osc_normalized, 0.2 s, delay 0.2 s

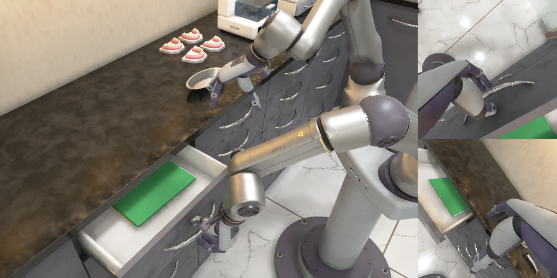R 524 -6 1027, -14 -4 -99, 89 -43 -11, 106, tips 16 -13 136, 28 115 137, 5 115 138, -18 116 134. L 657 252 816, 58 -60 -55, 38 -40 83, 39, tips 17 -26 136, 25 -81 138, 6 -82 138, -15 -82 134. Camera 698 764 1592, -10 -74 -66, -99 13 0

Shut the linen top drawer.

[0.000, 0.000, 0.000, 0.000, 0.000, 0.000, -1.00, 0.000, 0.000, 0.000, 0.000, 0.000, 0.000, 0.000, 0.000, 0.000, 0.000, 0.000, 0.000, 0.185, -0.189, -0.010, -0.097, -0.099, 0.001, 0.00, 0.000, 0.009, 0.000, 0.000, 0.000, 0.000, 0.000, 0.000, 0.000, 0.000, 0.000, 0.000]
